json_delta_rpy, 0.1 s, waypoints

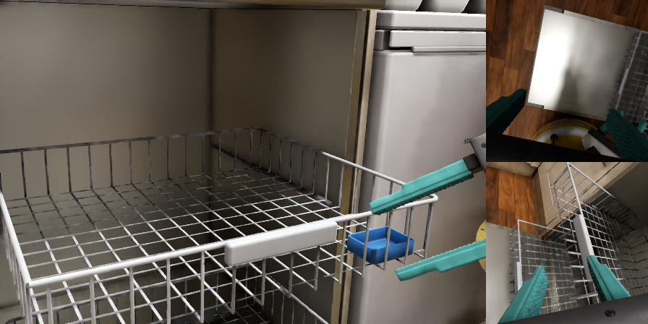R 590 -36 428, 58 -63 -52, 0 -64 77, 56. L 665 169 633, 0 0 -100, 0 -100 0, 110. Camera 952 289 631, -48 -83 -27, -87 49 3

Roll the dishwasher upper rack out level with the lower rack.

{"done": true}
